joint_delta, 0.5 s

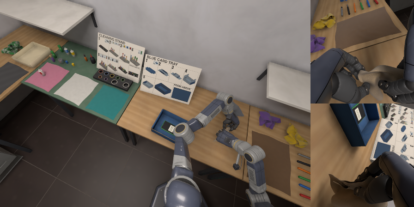R joints 5 35 -38 108 27 -87 -49, 486 12 133, 55 -12 -83, 11 99 -7, 0, tips 15 35 126, 22 49 125, 5 50 127, -13 47 121, -27 49 109. L joints 5 73 -48 44 85 -94 -43, 551 -6 146, -32 1 -95, -14 99 6, 11, tips 16 -37 122, 21 -60 124, 4 -65 124, -13 -62 122, -27 -64 109. Torso joints 500. Base. Camera 61 334 1004, 48 15 -86, 37 -93 5

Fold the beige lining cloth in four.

Rt502525490i498488495m499492496r500500501l499500500 L500500500500500500500489t501487496i499508499m500506499r500504500l500504500 B500500500
